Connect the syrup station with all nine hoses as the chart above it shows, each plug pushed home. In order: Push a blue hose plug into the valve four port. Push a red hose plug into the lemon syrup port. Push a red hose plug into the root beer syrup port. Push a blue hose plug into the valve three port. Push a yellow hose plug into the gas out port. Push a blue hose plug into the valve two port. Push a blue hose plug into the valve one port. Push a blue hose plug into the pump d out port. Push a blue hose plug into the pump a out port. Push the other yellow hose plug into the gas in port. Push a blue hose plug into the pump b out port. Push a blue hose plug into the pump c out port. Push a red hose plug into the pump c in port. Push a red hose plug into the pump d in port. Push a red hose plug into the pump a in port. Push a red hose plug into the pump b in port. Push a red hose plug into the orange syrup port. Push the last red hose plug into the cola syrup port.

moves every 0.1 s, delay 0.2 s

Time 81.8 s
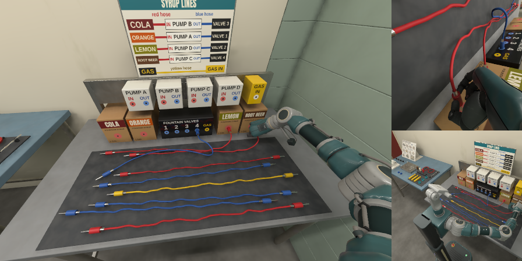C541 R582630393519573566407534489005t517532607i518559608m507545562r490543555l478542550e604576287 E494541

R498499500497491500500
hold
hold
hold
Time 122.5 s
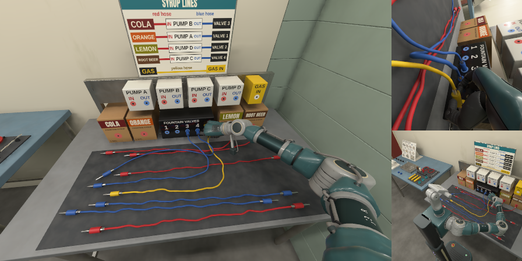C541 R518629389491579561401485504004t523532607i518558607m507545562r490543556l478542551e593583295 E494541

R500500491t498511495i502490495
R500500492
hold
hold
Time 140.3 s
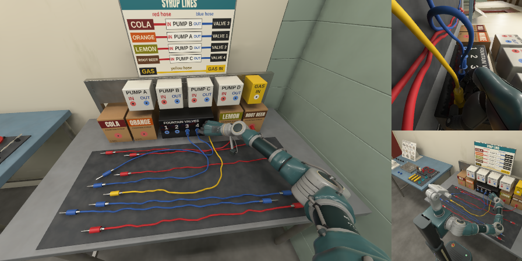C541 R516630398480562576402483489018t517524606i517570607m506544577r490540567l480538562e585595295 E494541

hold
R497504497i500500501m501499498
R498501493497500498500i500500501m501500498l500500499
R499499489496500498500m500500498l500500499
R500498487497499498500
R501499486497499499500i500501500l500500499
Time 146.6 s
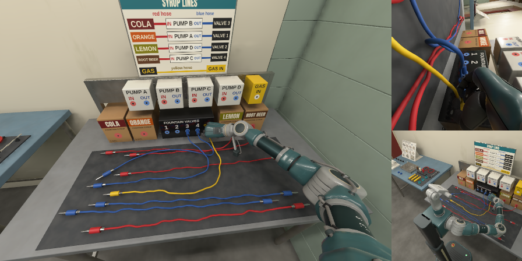C541 R517630391481570569402485489000t517536605i519555607m506545565r490541559l478540554e591590293 E494541

Rt500494500i499506500m500500504r500501503
Rt500498500i500500501r500500502l500500502
R500498498t500501499l500500502
R502490490i500499500
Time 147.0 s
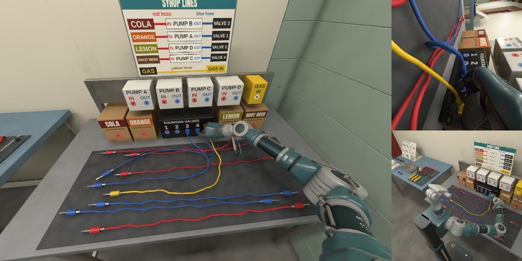C541 R517630390481570569402485489018t517524607i517570607m506544573r490540565l478539557e591590293 E494541

R504480480l500500501
R505475470
R503475463
R502477459
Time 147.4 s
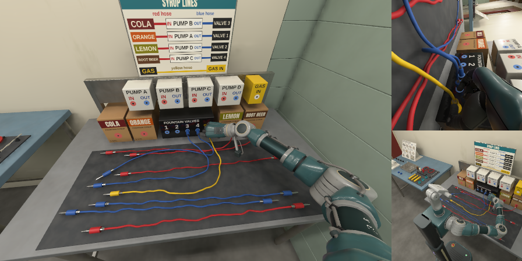C541 R518624385482570569402485489017t517525606i517569608m506544574r490540566l478539559e598586288 E494541

R502477456e527479477
R502477455e526479475
R501479458e522480477
R500487473
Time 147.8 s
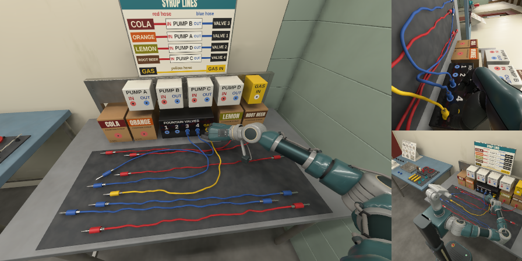C541 R520614368482570570402485489017t517525606i517569608m506544574r490540566l478539559e610577279 E494541

R499495490
hold
hold
B500501500
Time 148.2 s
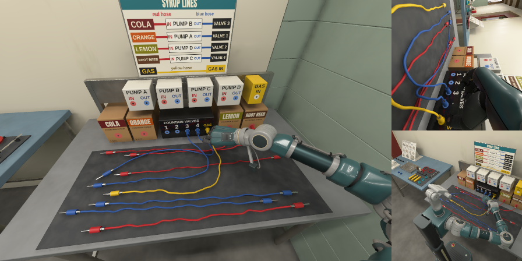C541 R520609359482570569402485489017t517525606i517569608m506544574r490540566l478539559e613574275 E494541

B498508500
B494520500
B490535500
B487548499
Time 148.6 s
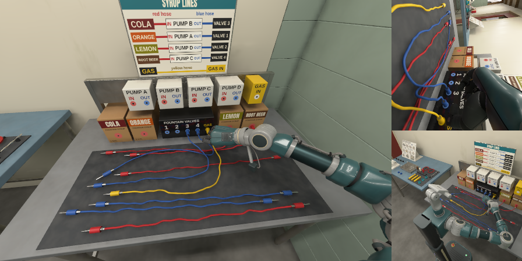C541 R520609359481570569402485489017t517525606i517569608m506544574r490540566l478539559e612574275 E494541

R498500498500500500500 B485556499
B485559499
B485558500
B486553500
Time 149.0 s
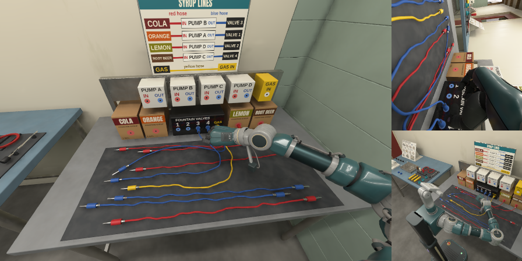C541 R520609359481570569402485489017t517525606i517569608m506544574r490540566l478539559e613574276 E494541

B488543500
B492530500
B496515500
hold
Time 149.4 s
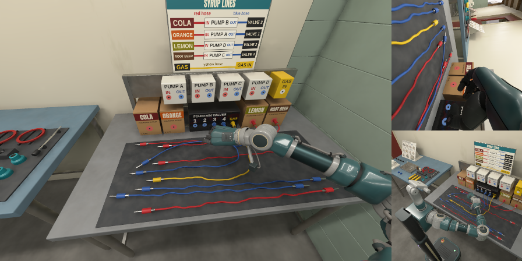C541 R521609359482570569402485489017t517525606i517569608m506544574r490540566l478539559e614574276 E494541

hold
hold
hold
hold
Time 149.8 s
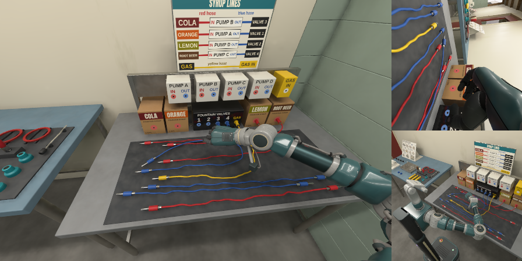C541 R520609359481570569402484489017t517525606i517569608m506544574r490540566l478539559e613574275 E494541

hold
hold
R501500498500501500500
R510501495500505500500
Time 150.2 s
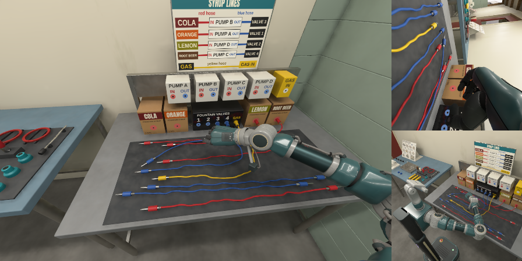C541 R520609359481570569402485489017t517525606i517569608m506544574r490540566l478539559e613574275 E494541

R522502492500510499500
R533502489499514499500
R539501487499517499500
R542502486499518498500
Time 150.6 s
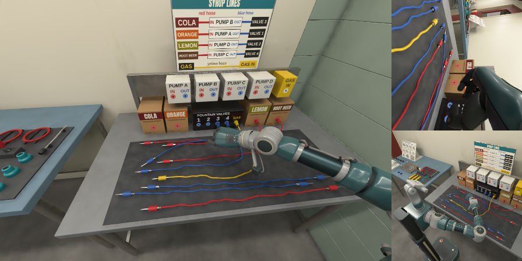C541 R529610356491571570401485502017t517525606i517569608m506544574r490540566l478539559e617571269 E494541

R542502487498519498500
R542502487498519498500
R542502487499519499500
R542501487499519499500
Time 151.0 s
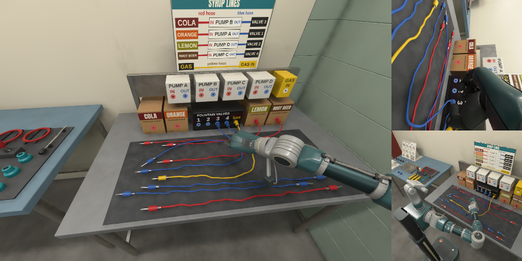C541 R551610350514572568406489532017t517525606i517569608m506544574r490540566l478539559e623564256 E494541

R543501488499519498500
R542501488498518498500
R543501488498519498500
R542501487499519498500
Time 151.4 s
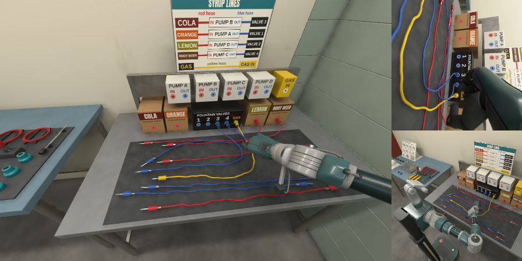C541 R567611346531573561416491553017t517525606i517569608m506544574r490540566l478539559e626555245 E494541

R543501488499519498500
R543501488499519499500
R543502489499519499500
R543502489499519498500e500491486
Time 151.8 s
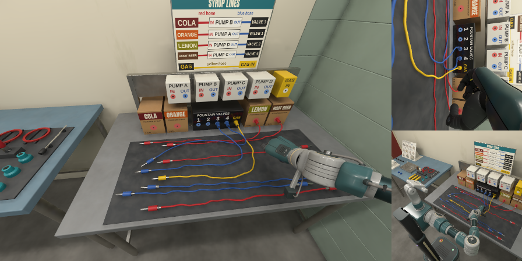C541 R589611340550573547436494577017t517525606i517569608m506544574r490540566l478539559e626547238 E494541

R543503489498519498500e500493488
R543503489498518498500e499494490
R543505488498518498500
R544505489499519498500
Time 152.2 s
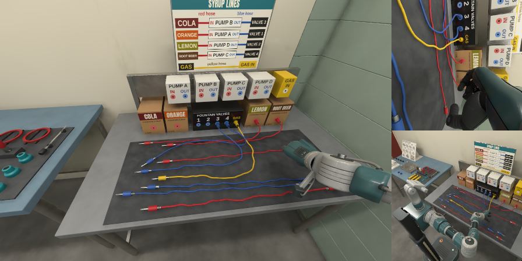C541 R608612335562572531459497591017t517525606i517569608m506544574r490540566l478539559e625543233 E494541

R544506489499519498500
R543509489499519498500
R540512490499518498500
R527517493499512499500
